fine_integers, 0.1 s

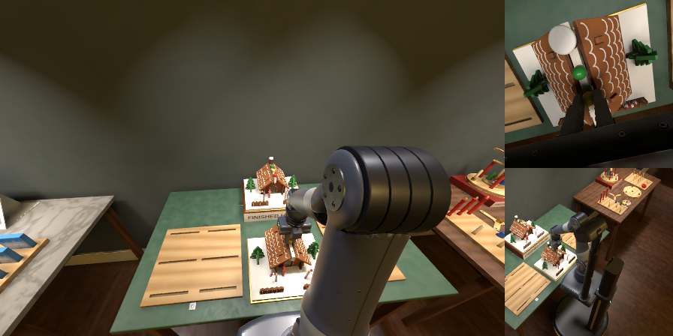R 378 -43 169, 0 0 -100, -2 -100 0, 17. Base. Camera 28 144 782, 81 -9 -59, -11 -99 0
37791,-4263,16909,31409,-359,5,1683,0,0,0

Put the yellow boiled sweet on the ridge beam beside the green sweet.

37850,-4330,16793,31418,-360,4,1447,-3,1,1
